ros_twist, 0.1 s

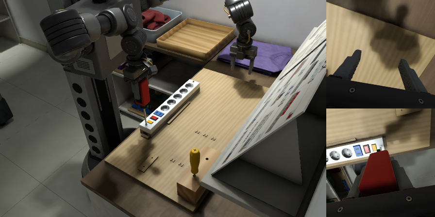R 359 -227 996, 0 0 -100, -12 -99 0, 42. L 603 243 875, 1 0 -100, 100 -5 1, 72. Base. Camera 892 -964 1659, -40 66 -64, 88 47 -7

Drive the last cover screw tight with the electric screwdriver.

right_twist: {linear: {x: -0.006, y: 0.001, z: -0.003}, angular: {x: 0.00, y: 0.00, z: 0.00}}
right_gripper: {position: 0.032}
left_twist: {linear: {x: 0.000, y: 0.000, z: 0.000}, angular: {x: 0.00, y: 0.00, z: 0.00}}
left_gripper: {position: 0.072}
cmd_vel: {linear: {x: 0.000, y: 0.000}, angular: {z: 0.00}}
